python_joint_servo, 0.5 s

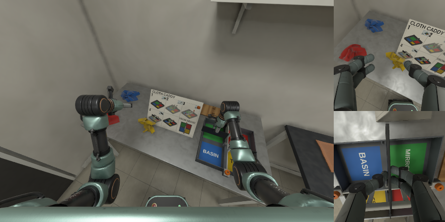R joints 24 14 81 12 -103 20, 537 -335 958, 3 -2 -100, 92 -38 4, 0, tips 0 -9 145, 12 8 147, -12 8 147. L joints 16 0 132 0 -104 90, 540 240 1194, 70 0 -72, 0 -100 0, 59, tips 0 39 146, 12 -38 147, -12 -38 147. Torso joints 861. Base. Head 0 49. Camera 123 3 1621, 66 0 -75, 0 -100 0
right.servo_j([0.411, 0.242, 1.413, 0.214, -1.799, 0.350])
right.gripper.move(0.000)
right.move_thumb(0.000, -0.009, 0.145)
right.move_index(0.012, 0.008, 0.147)
right.move_middle(-0.012, 0.008, 0.147)
left.servo_j([0.280, 0.007, 2.298, 0.008, -1.812, 1.575])
left.gripper.move(0.059)
left.move_thumb(0.000, 0.039, 0.146)
left.move_index(0.012, -0.038, 0.147)
left.move_middle(-0.012, -0.038, 0.147)
torso.move(0.861)
base.move(0.000, 0.000, 0.000)
head.move(0.000, 0.849)

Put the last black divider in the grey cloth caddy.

right.servo_j([0.405, 0.243, 1.428, 0.216, -1.805, 0.353])
right.move_thumb(0.000, 0.004, 0.139)
right.move_index(0.012, -0.001, 0.142)
right.move_middle(-0.012, -0.003, 0.142)
left.servo_j([0.277, 0.013, 2.308, 0.012, -1.816, 1.579])
left.gripper.move(0.060)
left.move_thumb(0.000, 0.038, 0.146)
base.move(-0.011, 0.005, 0.000)
